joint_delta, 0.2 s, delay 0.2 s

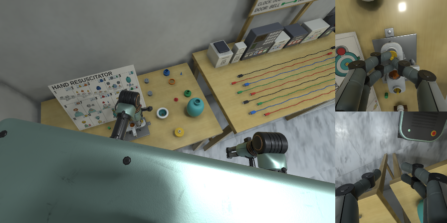R joints -27 15 128 13 -100 -90, 270 -276 884, 0 0 -100, -16 99 0, 35, tips 0 -27 146, 12 25 146, -12 25 146. L joints -8 -3 101 -3 -93 19, 370 222 812, 0 0 -100, -94 -33 0, 0, tips 0 8 145, 12 -7 147, -12 -2 145. Torso joints 834. Base. Camera 111 11 1573, 41 8 -91, 20 -98 0

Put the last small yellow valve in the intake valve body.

R500500500500500500501t500500500i500501500m500501500 L502501476501522501500t500494497i500508497m500501499 B500500500
